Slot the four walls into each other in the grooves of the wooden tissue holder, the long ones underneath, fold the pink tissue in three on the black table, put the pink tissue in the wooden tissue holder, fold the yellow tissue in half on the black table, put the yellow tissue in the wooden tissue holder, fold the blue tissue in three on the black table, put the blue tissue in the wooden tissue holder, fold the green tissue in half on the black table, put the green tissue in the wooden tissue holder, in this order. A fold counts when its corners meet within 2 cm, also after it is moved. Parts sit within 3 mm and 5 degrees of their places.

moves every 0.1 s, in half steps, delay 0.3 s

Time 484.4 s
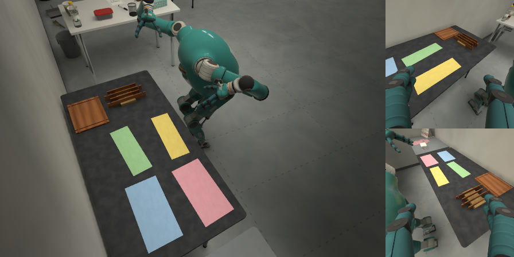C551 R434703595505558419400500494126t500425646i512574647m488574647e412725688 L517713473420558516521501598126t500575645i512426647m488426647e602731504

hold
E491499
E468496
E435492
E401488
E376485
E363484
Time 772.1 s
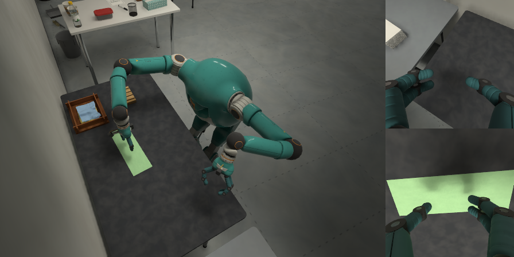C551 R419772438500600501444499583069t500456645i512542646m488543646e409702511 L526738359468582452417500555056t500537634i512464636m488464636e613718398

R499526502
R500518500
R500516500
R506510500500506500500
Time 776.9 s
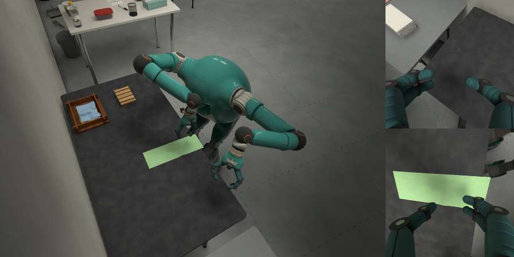C551 R498760450484598489580520557050t500466645i512533647m488533647e445678490 L544738371473582449411500546056t500537634i512464636m488464636e628718423

B471468557
B475473549
B481480537
B488487523
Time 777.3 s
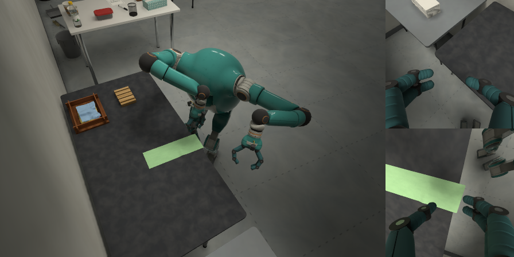C551 R510760464486598486568520571050t500466645i512533647m488533647e451678493 L570737394483582445404500529056t500537634i512464636m488464636e643718461

B495495510
hold
hold
hold
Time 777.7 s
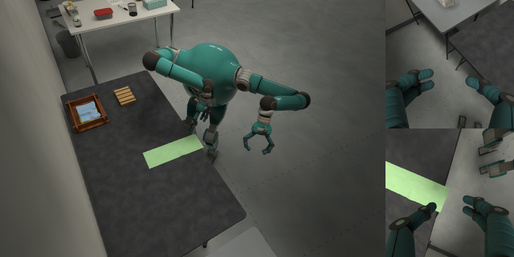C551 R515760472488598484560520577050t500466645i512533647m488533647e453678495 L582737409489581443402500519056t500537634i512464636m488464636e647718478

hold
hold
hold
hold
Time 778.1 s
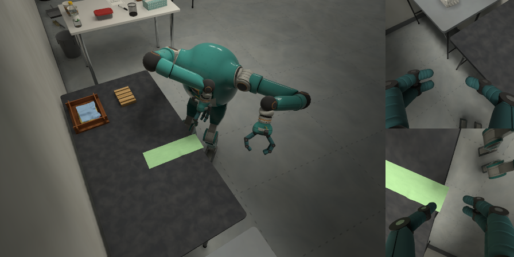C551 R515760472488598484560520577050t500466645i512533647m488533647e453678495 L582738408489582443402500519056t500537634i512464636m488464636e648718477

R503506497496504505500
R506512492491510511500
R511522486484516520500e563500489
R513530480479522527500e580520480
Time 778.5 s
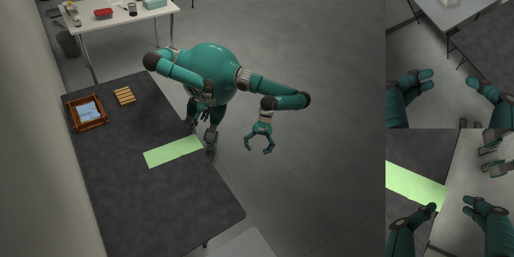C551 R515761471486598484561521576050t500466645i512533647m488533647e454677495 L582737408489582443402500519056t500537634i512464636m488464636e648718477

R517538475472528531500e605526481
R518542474470532535500
R520538475470530535500
R518534478473526530500
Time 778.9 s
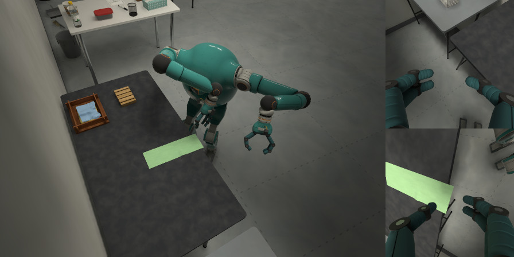C551 R518766467466590473566544561050t500466645i512533647m488533647e471680491 L582738408489582443402500519056t500537634i512464636m488464636e648717477

R511526483480518522500
R507516488489512514500
R502508494495506506500
hold
